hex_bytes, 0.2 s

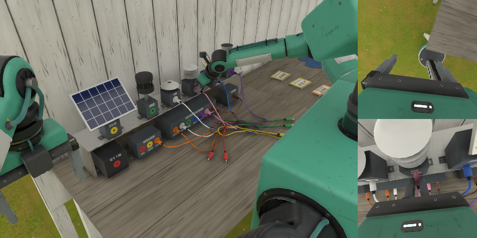R 68 628 1140, -37 84 40, 73 0 68, 13. L -242 362 316, -1 100 0, 69 0 73, 110. Base. Camera 814, -3 57 82, 100 5 0

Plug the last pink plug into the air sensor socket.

83C7FA81F7FB7807F6FF28037F9803800800800000800800800
